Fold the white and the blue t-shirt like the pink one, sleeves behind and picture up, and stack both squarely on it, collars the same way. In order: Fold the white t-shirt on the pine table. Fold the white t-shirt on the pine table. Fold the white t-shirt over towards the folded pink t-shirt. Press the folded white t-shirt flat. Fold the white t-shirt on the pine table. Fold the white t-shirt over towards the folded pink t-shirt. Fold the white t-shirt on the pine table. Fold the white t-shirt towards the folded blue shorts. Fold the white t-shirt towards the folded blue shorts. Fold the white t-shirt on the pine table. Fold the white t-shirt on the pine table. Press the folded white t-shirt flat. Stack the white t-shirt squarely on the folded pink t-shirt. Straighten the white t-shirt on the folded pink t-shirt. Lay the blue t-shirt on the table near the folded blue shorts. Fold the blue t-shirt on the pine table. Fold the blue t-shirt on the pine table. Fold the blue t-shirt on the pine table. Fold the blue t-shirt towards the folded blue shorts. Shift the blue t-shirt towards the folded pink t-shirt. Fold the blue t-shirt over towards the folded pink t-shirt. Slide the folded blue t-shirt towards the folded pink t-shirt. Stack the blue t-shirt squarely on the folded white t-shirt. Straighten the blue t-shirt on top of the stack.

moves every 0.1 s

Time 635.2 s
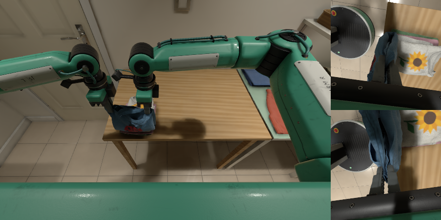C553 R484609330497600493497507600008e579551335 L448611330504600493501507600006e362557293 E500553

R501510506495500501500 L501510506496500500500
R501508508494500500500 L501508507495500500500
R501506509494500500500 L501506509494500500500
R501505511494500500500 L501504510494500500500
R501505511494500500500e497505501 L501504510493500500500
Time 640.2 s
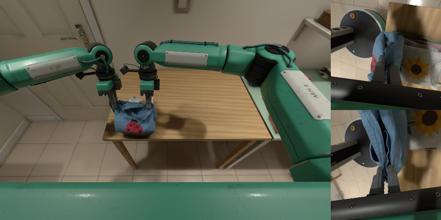C553 R484615340497596471497529596008e577559335 L448616340504596471502528596006e370560302 E500553

R501494492505500500500 L501494492505500500500
R502494492505500500500 L501494492505500500500
R502495491505500500500 L502494492505500500500
R501495491505500500500 L501494492504500500500
R501495491505500500500 L501495492505499500500
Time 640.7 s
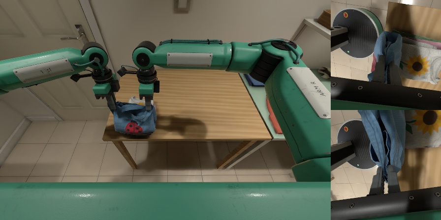C553 R484613336497598480497519598008e578556335 L448614336504598480502520598006e367559299 E500553

R501495491504500500500 L501495492505499500500
R501495491505500500500 L501495492505500500500
R501495491505500500500 L501495492505500500500
R501496491505500500500 L501496491505500500500
R501497491504500500500e500494500 L501496491505500500500
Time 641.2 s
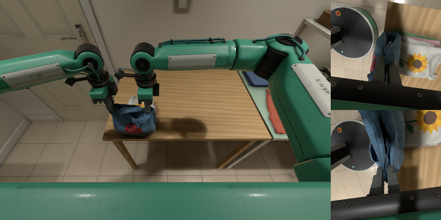C553 R484611332497599489497511599008e579553335 L448612333504599489501511599006e364558295 E500553

R501498490504500500500e501493499 L501497491504500500500
R501500491504500500500 L501500491504500500500e498499496
R501503492503500500500 L501504492503500501500
R501505496 L501505496
R502510498 L501509498500500500500
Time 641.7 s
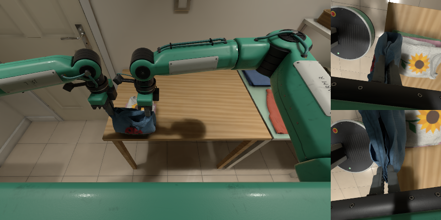C553 R484612329497600494497506600008e579550335 L448614330503600494501506600006e362557293 E500553

R501509501499500500500 L501508501499500500500
R501508502498500501500 L501508502498500500500
R501507503497500501500 L501507503497500500500
R501505505495500500500 L501505504496500500500
R501503506495500500500 L501503506495500500500
